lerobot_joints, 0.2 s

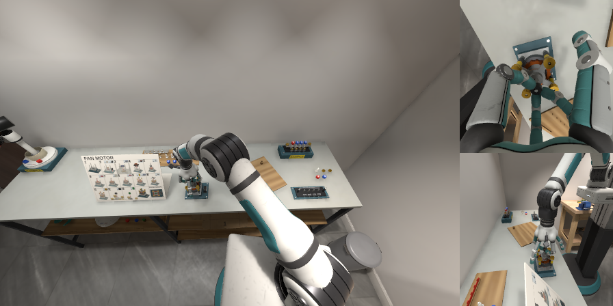R joints -48 57 78 0 45 107, 480 476 981, 0 0 -100, 52 -86 0, 14, tips 0 -15 132, 89 -29 145, 9 12 132, -9 12 132, -89 -29 145. Torso joints 866. Base. Camera 19 199 1808, 64 7 -76, 12 -99 0
{"j1.pos": -48.4, "j2.pos": 57.1, "j3.pos": 77.8, "j4.pos": 0.1, "j5.pos": 44.9, "j6.pos": 107.2, "grip.pos": 9, "thumb_x.pos": 0.0, "thumb_y.pos": -15.2, "thumb_z.pos": 131.9, "index_x.pos": 88.9, "index_y.pos": -28.8, "index_z.pos": 144.8, "middle_x.pos": 9.1, "middle_y.pos": 12.2, "middle_z.pos": 132.2, "ring_x.pos": -9.0, "ring_y.pos": 11.9, "ring_z.pos": 132.0, "little_x.pos": -89.4, "little_y.pos": -29.2, "little_z.pos": 145.3, "t1.pos": 866.0, "forward.pos": 0.0, "left.pos": 0.0, "turn_left.pos": 0.0}

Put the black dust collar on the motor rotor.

{"j1.pos": -48.4, "j2.pos": 58.6, "j3.pos": 77.2, "j4.pos": 0.1, "j5.pos": 44.0, "j6.pos": 107.1, "grip.pos": 0, "thumb_x.pos": 0.0, "thumb_y.pos": -11.0, "thumb_z.pos": 129.3, "index_x.pos": 89.0, "index_y.pos": -28.8, "index_z.pos": 144.8, "middle_x.pos": 6.3, "middle_y.pos": 8.6, "middle_z.pos": 129.5, "ring_x.pos": -6.1, "ring_y.pos": 8.7, "ring_z.pos": 129.3, "little_x.pos": -89.2, "little_y.pos": -29.2, "little_z.pos": 145.4, "t1.pos": 866.0, "forward.pos": 0.2, "left.pos": 0.0, "turn_left.pos": 0.0}
